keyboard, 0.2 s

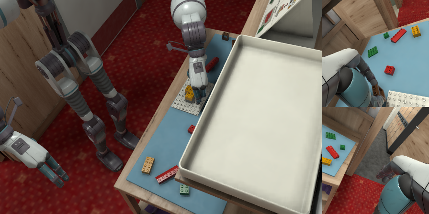R -463 848 413, 1 100 0, 79 -1 -61, 119, tips 21 -14 152, 30 130 154, 6 130 155. L 33 980 765, 1 100 -2, -17 2 99, 13, tips 21 -35 153, 23 -81 154, 9 -55 79. Base. Camera 1096, -10 80 59, 99 12 0

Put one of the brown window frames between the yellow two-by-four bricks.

L> d5 r3 w24 e8 x13
